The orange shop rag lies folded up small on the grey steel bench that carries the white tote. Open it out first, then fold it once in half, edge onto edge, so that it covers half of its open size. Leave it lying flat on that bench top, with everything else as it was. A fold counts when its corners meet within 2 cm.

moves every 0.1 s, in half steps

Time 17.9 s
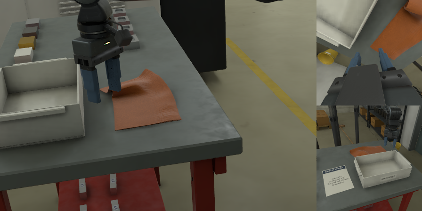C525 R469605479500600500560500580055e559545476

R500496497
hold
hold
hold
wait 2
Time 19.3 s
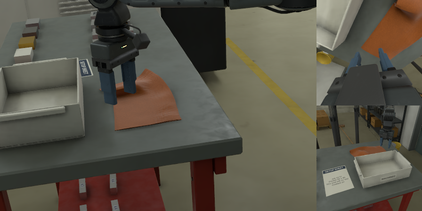C525 R477610485500600499559500580055e564548465

R565538555
R558540548
R542542536e515524480
R528542522e508522490
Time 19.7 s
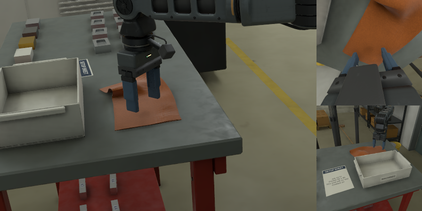C525 R488619495499600500559500580070e570554456

R512534511e503520498
R506526505e501518502
R501514502e498508504
hold
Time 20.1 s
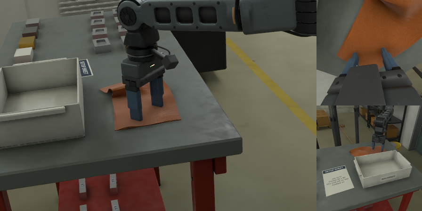C525 R490625496500600500559500580070e570557456

R503500500
R503500500
hold
hold
R492500489
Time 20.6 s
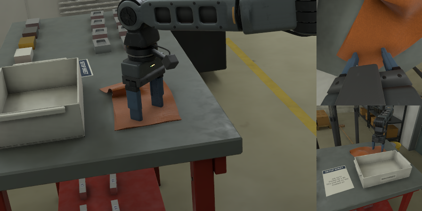C525 R490625496499600500559500580070e570557456

R476500473502498499500
R464500459502494499500
R462502456500494500500
R473502468
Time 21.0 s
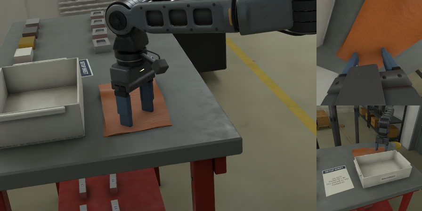C525 R484625490500600500558500582070e568557459

R487500485
R497486495
R498466497500500500496
R492448489500500500497e497472502
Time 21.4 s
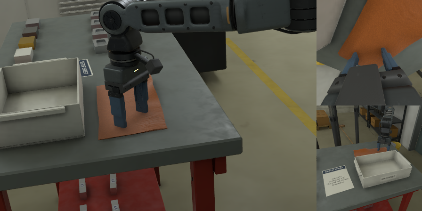C525 R481623486500600500557500582070e567556460

R484444477500502500491e490466510
R473446465e485466520
R465450456500502500485
R465452456500504500500
